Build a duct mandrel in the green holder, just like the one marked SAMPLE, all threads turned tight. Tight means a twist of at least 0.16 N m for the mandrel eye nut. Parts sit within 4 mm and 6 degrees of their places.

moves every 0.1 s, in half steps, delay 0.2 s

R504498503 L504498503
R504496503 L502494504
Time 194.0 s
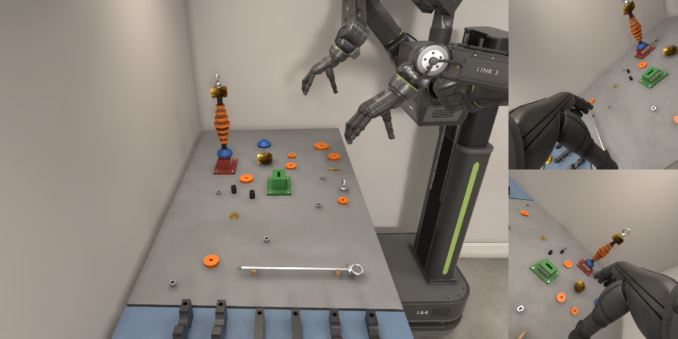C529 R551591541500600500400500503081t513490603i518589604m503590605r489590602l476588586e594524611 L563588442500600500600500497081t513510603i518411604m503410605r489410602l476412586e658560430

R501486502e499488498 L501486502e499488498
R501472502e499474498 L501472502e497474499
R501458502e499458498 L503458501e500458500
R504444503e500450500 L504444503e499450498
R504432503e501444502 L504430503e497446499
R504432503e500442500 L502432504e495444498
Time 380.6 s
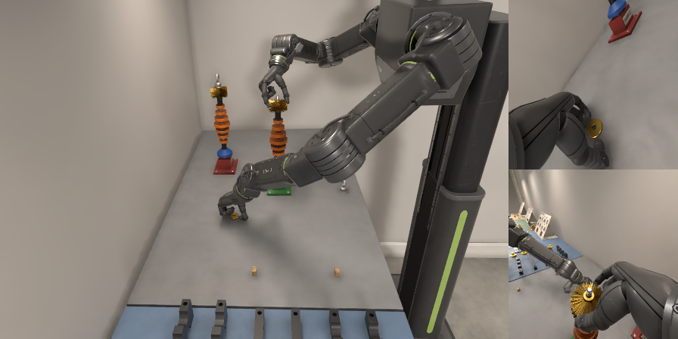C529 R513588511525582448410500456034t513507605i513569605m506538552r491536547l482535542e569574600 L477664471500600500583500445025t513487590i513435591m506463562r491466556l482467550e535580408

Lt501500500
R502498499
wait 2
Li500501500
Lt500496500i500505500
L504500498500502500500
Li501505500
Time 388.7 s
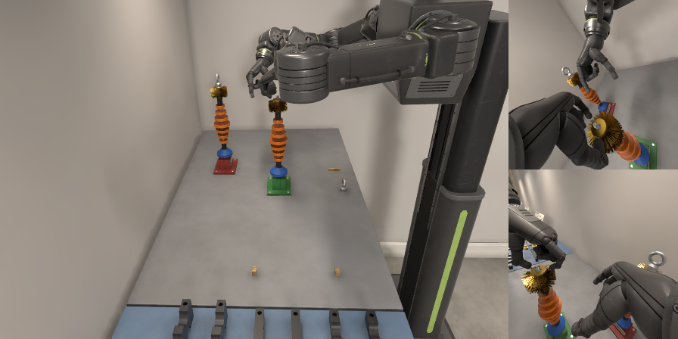C529 R503588537525582448410500456047t513499605i512579606m506536562r492534555l482533550e576566607 L512587510505600505572500431026t512487591i513435592m506463559r492466553l482466546e521542415

Lm500500501l501501503
L503496496r500500501
L503490496l501501502
L501468497
L506450503
L525454529500502500500e492452536
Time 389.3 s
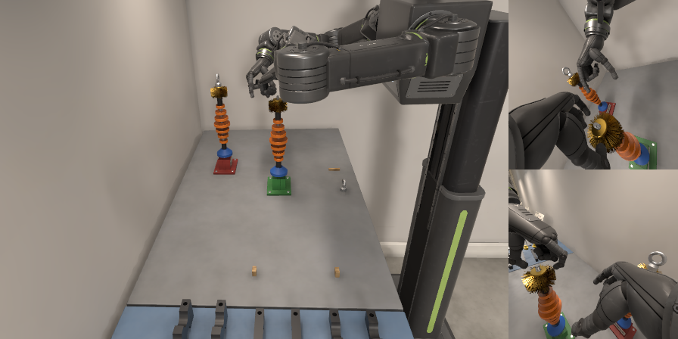C529 R503588537525582448410500456047t513499605i512579606m506536562r492534555l482533550e576566607 L512586509505600505572500431033t513492592i513430592m506463562r492466555l482467550e521542415

L549476560500506500500e487448564
L568510579498508501500e485472590
L581536586498510501500e488498598
L590560576499512503500
L593576561499514503500
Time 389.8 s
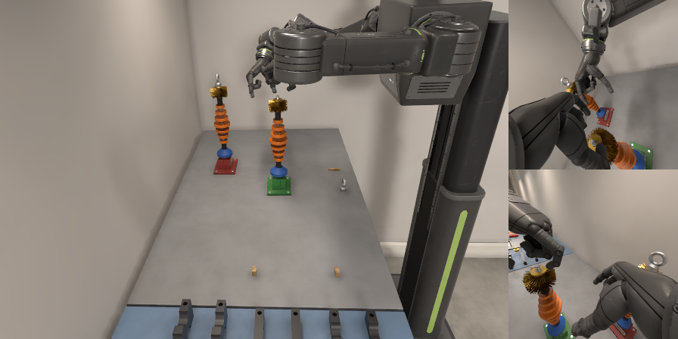C529 R503588537525582449410500456047t513499605i512579606m506536562r492534555l482533550e576567607 L516580515505600505571500430033t513492592i513430592m506463562r492466556l482467550e519534423

L595586539499516503500
L596594521499516503500
L592600497499516503500
L587604480499516503500e509566520
L581604460499516503500
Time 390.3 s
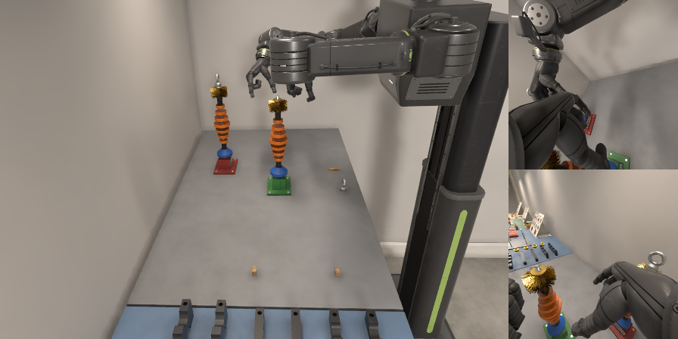C529 R503588537525582448410500456047t513499605i512579606m506536562r492534555l482533550e576567607 L534594529504600503565500424033t513492592i513430592m506463562r492466556l482467550e518542440

L576602443499518503500
L568600429499516503500
L562596418498516501500e517574447
L555596413498516501500e522574436
L549596411496514502500e528576426
